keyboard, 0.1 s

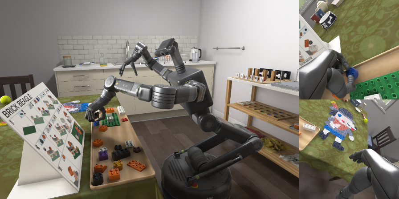R -162 197 1429, 0 100 0, -99 0 -13, 96, tips 15 -12 123, 21 106 124, 4 106 125, -13 107 122, -28 104 102. L -286 373 910, 0 100 0, 90 0 43, 8, tips 18 -30 107, 18 -61 109, 7 -44 70, -9 -40 63, -21 -40 56. Base. Camera 403, 0 27 96, 100 2 0

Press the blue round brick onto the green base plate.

L> d11 r5 w1 e2 x8 middle 0 0 -2 ring 0 0 -1 little 0 0 -2
